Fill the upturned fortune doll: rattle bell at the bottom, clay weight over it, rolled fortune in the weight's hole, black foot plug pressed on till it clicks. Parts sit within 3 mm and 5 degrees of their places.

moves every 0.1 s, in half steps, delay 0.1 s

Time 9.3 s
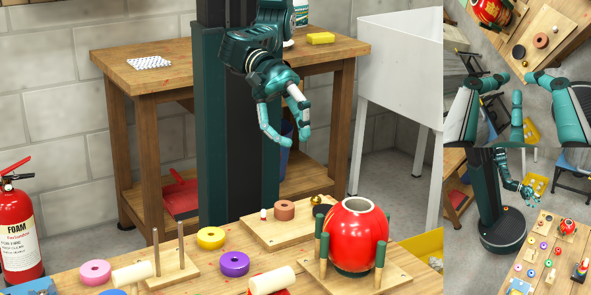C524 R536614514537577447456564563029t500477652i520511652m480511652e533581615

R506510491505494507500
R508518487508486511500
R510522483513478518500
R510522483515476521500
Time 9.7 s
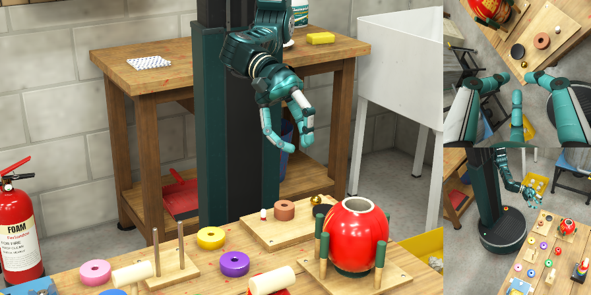C524 R537617512536580453449559562029t500477652i520511652m480511652e532581612

R511522480516474523500
R512520482516474523500
R512520482516474523500
R513520484516474523500
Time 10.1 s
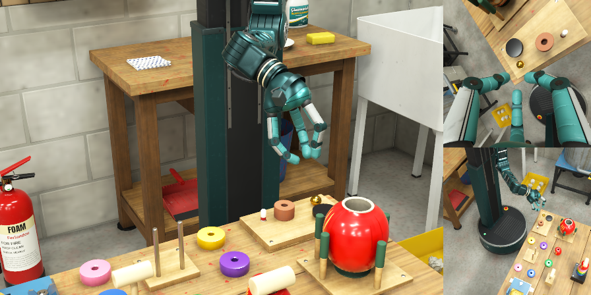C524 R539622508529590469430543557029t500477652i520511652m480511652e527582602

R512520482514472524500
R512522482516472523500
R512522482516474523500
R512522482516474523500
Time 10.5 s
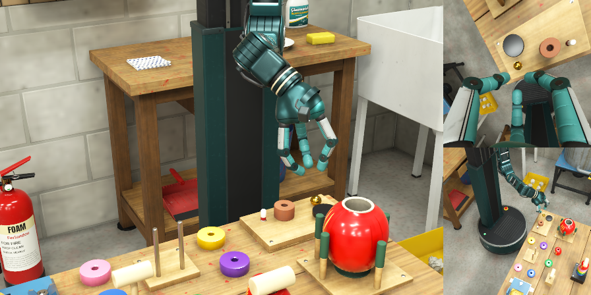C524 R541626505518597484414524546029t500477652i520511652m480511652e525582589

R513520484515474521500
R513520484515474521500
R511522485511478519500
R511520485507484514500
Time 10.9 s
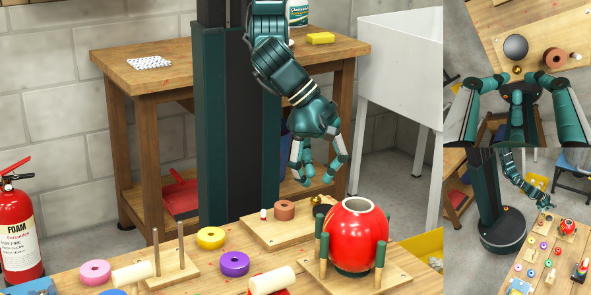C524 R543631502504600497405505530029t500477652i520511652m480511652e525579576

R506512491505492507500
R502504496
hold
R500500500500500500500
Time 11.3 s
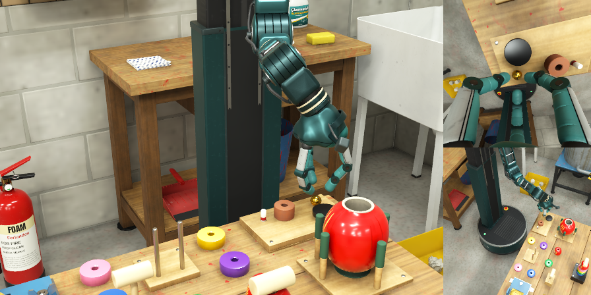C524 R544633500500600500403500525029t500477652i520511652m480511652e527577571

hold
R500502500
R500512500
R499524503
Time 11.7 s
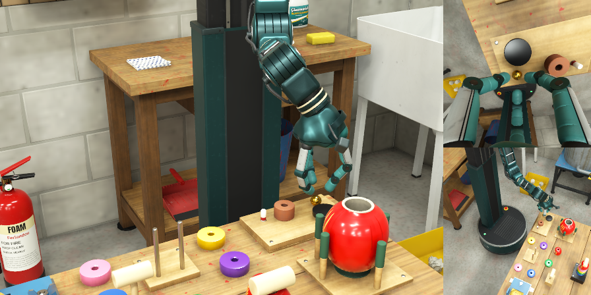C524 R544634500500600500403500525029t500477652i520511652m480511652e527577571

R499532503
R498534501
R500528500
R500518500
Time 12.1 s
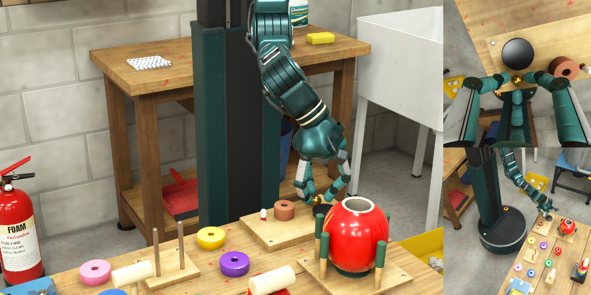C524 R544640501500600500403500525029t500477652i520511652m480511652e527577571

R502510499
R500504500
hold
Rt500499500
Rt500502500i499499500m501499500
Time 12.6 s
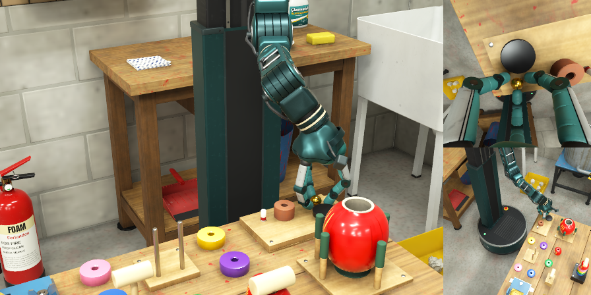C524 R544642501500600500403500525029t500477652i520511652m480511652e527577571

Rt500505500i497498500m503498500
hold
Rt500505500i497498500m503498500
Rt500505500i497498500m503498500
R500500500t500505500i497498500m503498500
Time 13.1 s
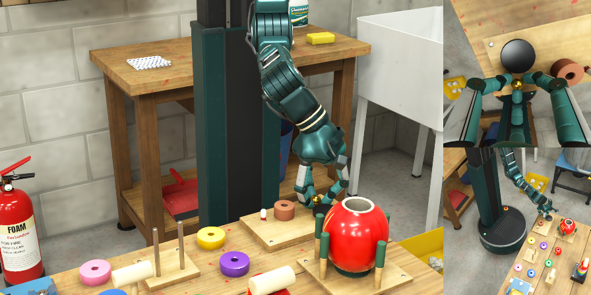C524 R544642501500600500403500525022t500482652i517510652m483510652e526577571

Rt500499500i496498500m499500500
Rt500503499i498499499m503498499
Rt500506497i494496497m507496497
Rt500508497i493496496m509495496
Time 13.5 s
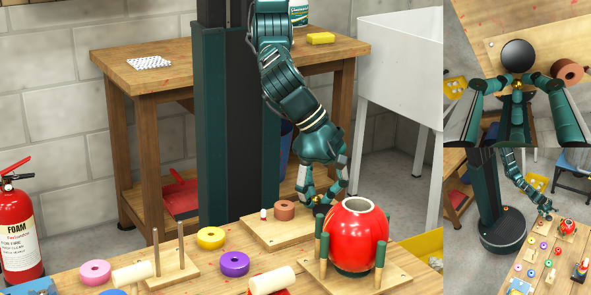C524 R544642501500600500403500525019t500483653i516509653m483510652e526577571

R500498500t500506497i494497497m507496497
R500488500
R500476500500502500500
R500462500
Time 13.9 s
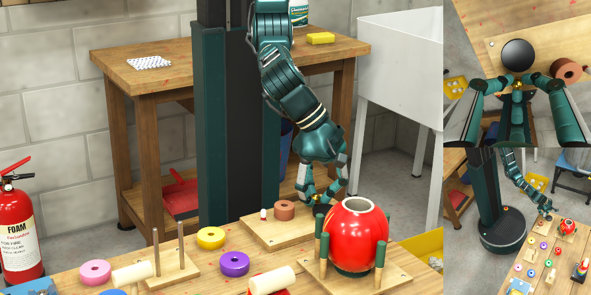C524 R544640501500600500403500525018t500484652i515509652m484509652e527577571

R501448497500504500500
R503428491500514500500i494496497
R505412482500524500500m507496496
R507406468501530502500t500506497
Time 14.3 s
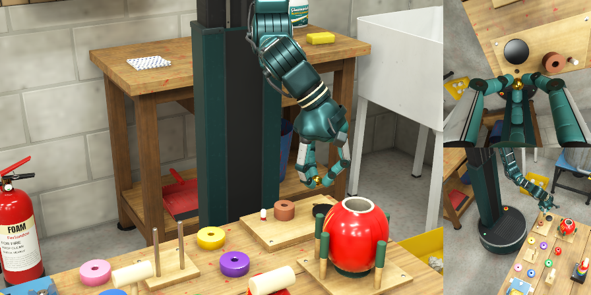C524 R544628500500600500405500532018t500484652i515509652m484509652e527578571

R509410453501534502500t500507497i492496496m508495496
R512424433500536500500
R516438418500536500500m509495496
R517456405500534500500i492495496
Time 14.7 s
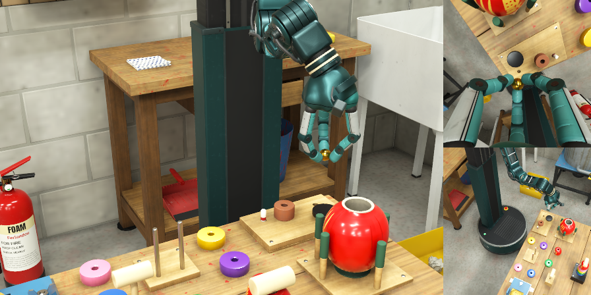C524 R546611489500600500416500554018t500484652i515509652m484509652e528574563

R520472399500534500500
R521488398500534500500
R520496399498534501500
R517502405497530499500
